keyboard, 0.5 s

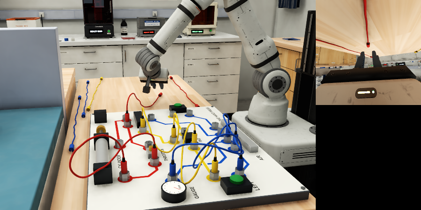R -1 342 1308, 17 64 75, -98 0 22, 22. Base. Camera 402, 0 31 95, 100 0 0

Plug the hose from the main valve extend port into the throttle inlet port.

> d3 f8 w15 e1
